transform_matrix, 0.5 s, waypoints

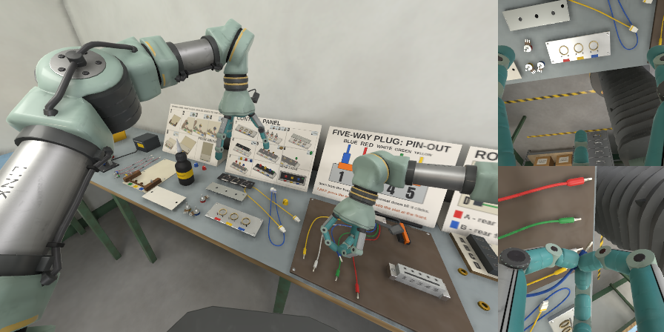R 403 -206 73, -41 27 -87, -48 75 46, 2, tips 0 -11 133, 5 3 131, -8 7 133. L 576 81 295, 0 0 -100, 0 -100 0, 142, tips 0 82 147, 71 -41 147, -71 -41 147. Base. Camera 115 7 517, 84 8 -54, 9 -100 0
right matrix: -0.775 -0.477 -0.414 0.403 -0.604 0.751 0.266 -0.206 0.184 0.457 -0.870 0.073; gripper: 0.002; thumb: 0.000 -0.011 0.133; index: 0.005 0.003 0.131; middle: -0.008 0.007 0.133
left matrix: 1.000 0.000 -0.002 0.576 0.000 -1.000 0.002 0.081 -0.002 -0.002 -1.000 0.295; gripper: 0.142; thumb: 0.000 0.082 0.147; index: 0.071 -0.041 0.147; middle: -0.071 -0.041 0.147
base: 0.000 0.000 0.000

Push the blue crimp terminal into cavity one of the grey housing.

right matrix: -0.341 -0.870 -0.357 0.403 -0.873 0.152 0.464 -0.278 -0.350 0.470 -0.811 0.112; gripper: 0.000; thumb: 0.000 -0.007 0.130; index: 0.004 0.002 0.130; middle: -0.004 0.002 0.129
left matrix: 1.000 0.000 -0.002 0.577 0.000 -1.000 0.002 0.081 -0.002 -0.002 -1.000 0.295
